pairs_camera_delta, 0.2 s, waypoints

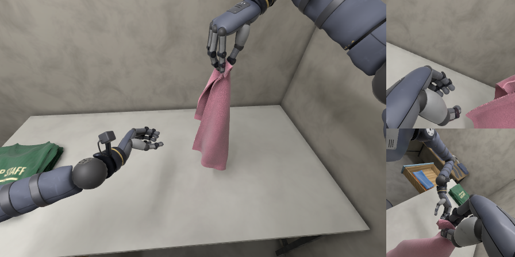R 74 -156 415, -12 74 66, -91 19 -38, 1, tips 18 35 125, 22 51 126, 5 50 127, -13 47 122, -28 49 109. L -122 37 569, 83 4 56, 41 64 -65, 32, tips 15 -24 124, 21 -71 125, 4 -72 125, -12 -72 122, -28 -74 110. Base. Head 0 45. Camera 1496, 0 -71 -71

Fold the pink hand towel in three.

R: position x=+0 y=+0 z=+0 rotation rx=+0.0 ry=+0.5 rz=+0.6 grip=-1 thumb thumb_x=+1 thumb_y=+35 thumb_z=-16 index index_x=-3 index_y=-18 index_z=-8 middle middle_x=-1 middle_y=-11 middle_z=-6 ring ring_x=+0 ring_y=+0 ring_z=+0 little little_x=+0 little_y=+0 little_z=+0 | L: position x=+17 y=+0 z=+26 rotation rx=+0.0 ry=+4.2 rz=+4.9 grip=+2 thumb thumb_x=+0 thumb_y=+1 thumb_z=+0 index index_x=+0 index_y=+0 index_z=+0 middle middle_x=+0 middle_y=-1 middle_z=+0 ring ring_x=+0 ring_y=-1 ring_z=+0 little little_x=+0 little_y=+0 little_z=+0 | base forward=+0 left=+0 turn_left=+0.0 | head pan=-0.2 tilt=+0.1
